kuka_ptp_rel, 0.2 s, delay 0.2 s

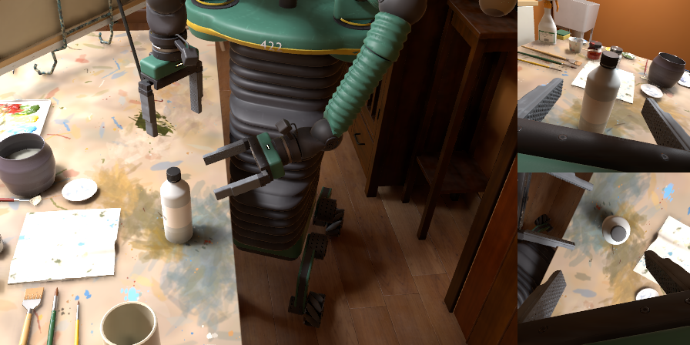R joints -23 43 -23 72 17 67 116, 589 -109 297, 1 0 -100, 89 -45 1, 110. L joints 22 72 27 101 104 48 2, 589 -26 163, 49 -83 -26, -86 -50 0, 110. Torso joints 678. Camera 1477 291 944, -75 -18 -63, -26 97 3

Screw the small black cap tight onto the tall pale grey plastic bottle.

R: PTP_REL {A1 -0.05, A2 -0.09, A3 -0.01, A4 0.13, A5 -0.02, A6 -0.06, A7 0.02}
L: PTP_REL {A1 0.03, A2 -0.03, A3 0.00, A4 0.08, A5 0.02, A6 0.03, A7 -0.07}
